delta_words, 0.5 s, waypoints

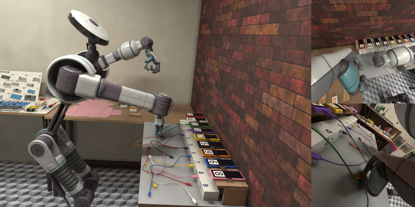R 70 703 1566, 0 100 -4, -16 -4 -99, 0, tips 20 49 134, 28 64 135, 9 54 79. L -28 288 1849, -33 81 -49, -90 -42 -8, 9, tips 24 -37 133, 26 -80 135, 9 -54 93. Base. Camera 707, 2 28 96, 100 -6 0

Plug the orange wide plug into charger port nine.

R left 2 up 61 near 1t505512494i502490494m500501501 L right 0 close 1t500500500i499499500m500500500 B500500500
